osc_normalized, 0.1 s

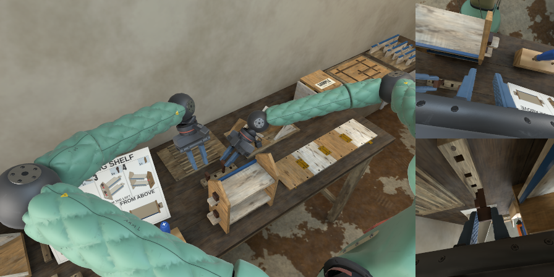R 717 -40 113, 0 75 -67, -100 1 1, 24. L 660 109 261, -44 -1 -90, 2 100 -2, 32. Base. Camera 97 416 1045, 59 -36 -72, -54 -84 -3

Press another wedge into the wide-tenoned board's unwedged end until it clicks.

[-0.073, -0.133, 0.017, 0.017, 0.043, -0.003, 0.98, -0.001, -0.004, 0.001, 0.000, 0.000, 0.000, 0.42, 0.000, 0.000, 0.000]
